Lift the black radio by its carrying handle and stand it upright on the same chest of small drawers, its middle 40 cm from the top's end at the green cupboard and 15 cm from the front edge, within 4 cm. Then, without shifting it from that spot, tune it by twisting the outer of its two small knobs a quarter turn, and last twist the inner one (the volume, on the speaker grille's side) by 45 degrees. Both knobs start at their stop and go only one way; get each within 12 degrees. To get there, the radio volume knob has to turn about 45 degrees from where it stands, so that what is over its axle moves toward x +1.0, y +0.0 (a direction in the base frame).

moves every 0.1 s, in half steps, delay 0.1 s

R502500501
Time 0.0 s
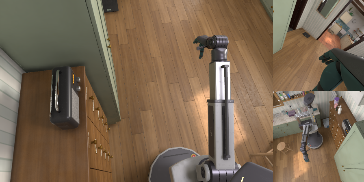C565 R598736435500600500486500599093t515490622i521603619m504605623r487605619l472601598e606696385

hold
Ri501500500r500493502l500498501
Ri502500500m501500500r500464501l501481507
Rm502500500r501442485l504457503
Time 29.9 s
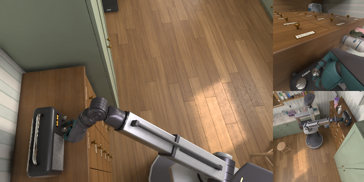C565 R426697302414546522502546411003t513531621i516566623m507531573r492528566l483531557e487672307

R502496507451500496500
R502498507449500495500m500501498r500501497
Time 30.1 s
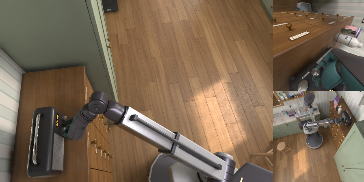C565 R426697302414549515502533406003t514530621i516565623m507532572r492528565l483531557e487673310

R502498507452500494500
R502498507458500496500
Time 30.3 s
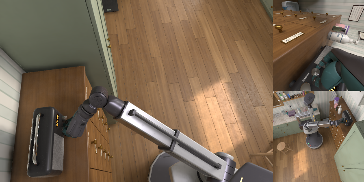C565 R426697303415553506502514401003t514530621i516565623m507532571r492529565l483531557e486675316

R502500507465500497500
R502500504472500497500
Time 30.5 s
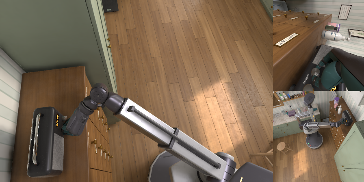C565 R426697303416555498502500400004t514530621i516565623m507533570r492529564l483531556e485678321

R503500502480500497500
R503500502
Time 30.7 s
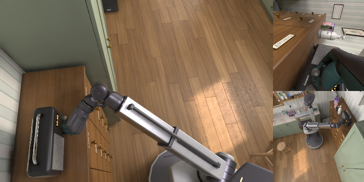C565 R426697303417555493502490401004t514530621i516565623m507533570r492529564l483531556e485680324

hold
Rt506517494
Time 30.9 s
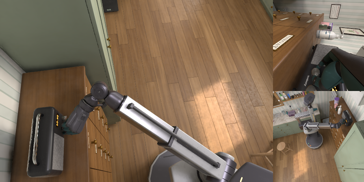C565 R426697303417555491502488401004t514530621i516565623m507533570r492529564l483531556e485681325

hold
Rt503509497i501491498r500500499
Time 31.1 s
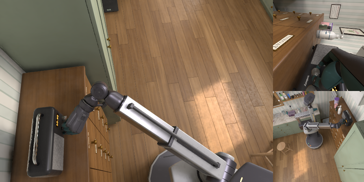C565 R426697303417555491502488401004t514530621i516565623m507533570r492529564l483531556e485681325

R504500501t499500500i501500500r500500501l500500501
Ri500501500r499500500l500500499
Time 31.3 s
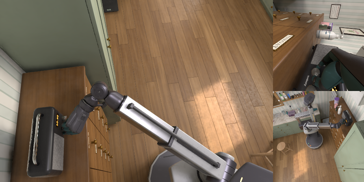C565 R426697303417555491502488401004t514530621i516566623m507533570r492529564l483531556e485681325

R506500502t500499500r500500499l500500499
R515498503i500501500r500500499l501500500
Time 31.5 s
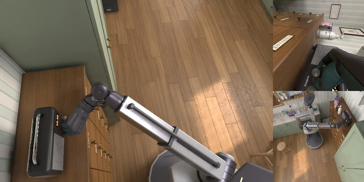C565 R426697303417555491502488401007t513528622i516567623m507533570r492529565l483531556e485681325

R531498505t501500500i500501500l500500501
R544494508t501496499i500505500m500500501r500500501
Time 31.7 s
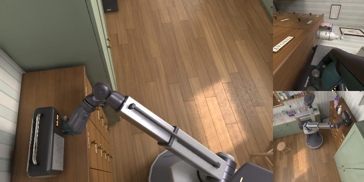C565 R429697303417555491502488401007t513528622i516567623m507533570r492529564l483531556e488681325

R550490510t501493500i499506500m500502505r499501507l500500506
R557482510m500501510r499501506l500501510
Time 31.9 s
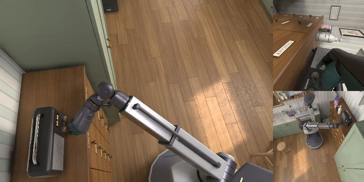C565 R433697303417555491502488401010t514526621i516569623m507533570r492529565l482531557e490681325

R563472509t501496501i499503500m500500510l500500506
R566466511i499502500m499502509r500500505l500501508
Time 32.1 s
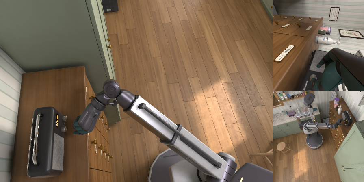C565 R441693304417555492502488401017t514521622i516573623m507533579r492530571l482531563e499679326

R563464512r500500505
R553468509m500503505l500501506
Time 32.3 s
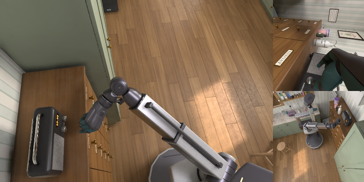C565 R447690305417555492502488401018t515521622i515574623m506534582r492530573l482531566e503677326

R541476508m500501503r500501503l500501502
R526486505l500501502
